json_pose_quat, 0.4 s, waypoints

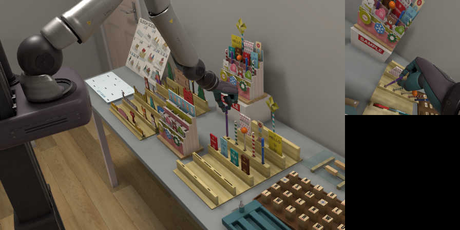R 634 75 186, 5 1 -100, 99 10 5, 0, tips 15 38 125, 16 57 126, 7 43 71, -10 40 62, -21 40 57. Base. Camera 81 -1037 917, 25 82 -51, 92 -36 -13
{"arm": {"position": [0.634, 0.075, 0.186], "rotation": [0.017, 0.672, 0.740, 0.021], "gripper": 0.000, "thumb": [0.015, 0.038, 0.125], "index": [0.016, 0.057, 0.126], "middle": [0.007, 0.043, 0.071], "ring": [-0.010, 0.040, 0.062], "little": [-0.021, 0.040, 0.057]}, "base": [0.000, 0.000, 0.000]}

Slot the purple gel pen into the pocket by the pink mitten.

{"arm": {"position": [0.597, 0.130, 0.275], "rotation": [0.019, 0.676, 0.737, 0.023], "thumb": [0.016, 0.045, 0.123], "index": [0.017, 0.050, 0.124], "middle": [0.007, 0.044, 0.067], "ring": [-0.010, 0.040, 0.061], "little": [-0.021, 0.040, 0.055]}}
